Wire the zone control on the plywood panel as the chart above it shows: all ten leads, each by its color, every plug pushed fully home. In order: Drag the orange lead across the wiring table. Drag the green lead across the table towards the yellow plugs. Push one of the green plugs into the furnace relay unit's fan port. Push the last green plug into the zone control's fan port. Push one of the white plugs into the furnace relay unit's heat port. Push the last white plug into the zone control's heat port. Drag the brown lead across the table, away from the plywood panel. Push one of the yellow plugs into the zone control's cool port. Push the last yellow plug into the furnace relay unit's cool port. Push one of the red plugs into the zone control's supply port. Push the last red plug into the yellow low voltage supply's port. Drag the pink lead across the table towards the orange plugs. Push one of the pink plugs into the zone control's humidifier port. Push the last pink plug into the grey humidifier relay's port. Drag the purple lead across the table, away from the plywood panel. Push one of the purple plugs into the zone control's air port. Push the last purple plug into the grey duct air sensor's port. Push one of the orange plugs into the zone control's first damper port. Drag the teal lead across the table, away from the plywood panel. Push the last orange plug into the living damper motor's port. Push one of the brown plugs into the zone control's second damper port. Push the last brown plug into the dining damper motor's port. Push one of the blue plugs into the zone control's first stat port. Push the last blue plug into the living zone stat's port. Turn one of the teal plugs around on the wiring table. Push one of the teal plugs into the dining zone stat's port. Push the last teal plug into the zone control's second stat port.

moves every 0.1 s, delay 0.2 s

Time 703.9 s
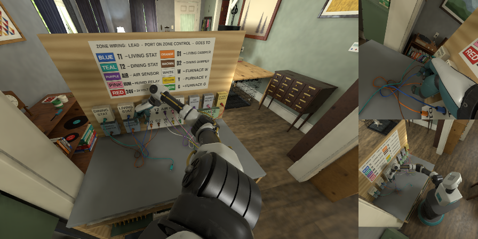C540 R447621387483596480402481492018t515524624i515570625m507543574r490540566l478539560e529592341 E437539

R555504501480505494500
R556503501481506494500
R559503502481507495500
R559503503482508495500
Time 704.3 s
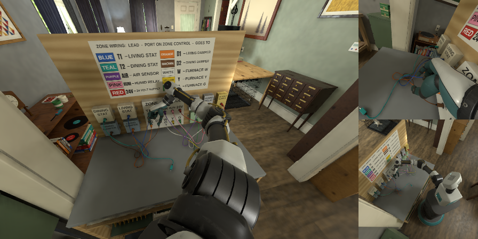C540 R468623387488589456401488501018t515524624i515570625m507543574r490540566l478539560e539582343 E437539

R559508504483510496500
R556513502484512496500
R545518496488511497500
R530520490492508498500
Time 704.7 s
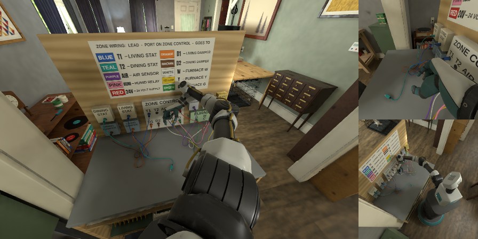C540 R490626389486577438401495516018t515524624i515570625m507543574r490540566l478539560e545574343 E437539

R513520483
R501520479498501499500
R494521474
R492524471
